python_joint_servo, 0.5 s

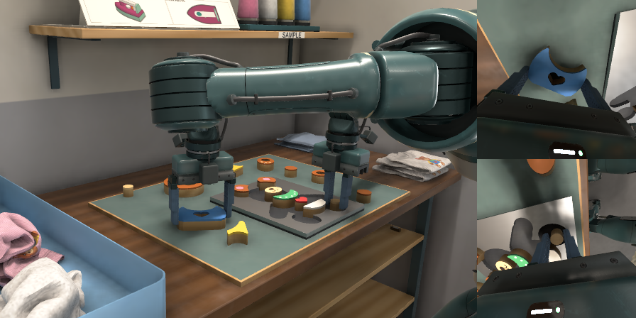R joints 90 16 -108 118 -99 74 13, 310 -14 37, 1 -1 -100, -100 0 -1, 27. L joints 85 51 -100 101 -97 77 28, 458 243 33, 0 0 -100, -40 -92 -1, 99. Torso joints 340. Base. Camera -184 841 401, 65 -71 -28, -73 -68 3
right.servo_j([1.578, 0.283, -1.886, 2.059, -1.721, 1.298, 0.230])
right.gripper.move(0.027)
left.servo_j([1.476, 0.889, -1.743, 1.767, -1.685, 1.343, 0.486])
left.gripper.move(0.099)
torso.move(0.340)
base.move(0.000, 0.000, 0.000)

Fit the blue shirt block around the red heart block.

right.servo_j([1.594, 0.287, -1.869, 2.069, -1.698, 1.311, 0.229])
left.servo_j([1.498, 0.897, -1.728, 1.781, -1.666, 1.372, 0.486])
left.gripper.move(0.096)
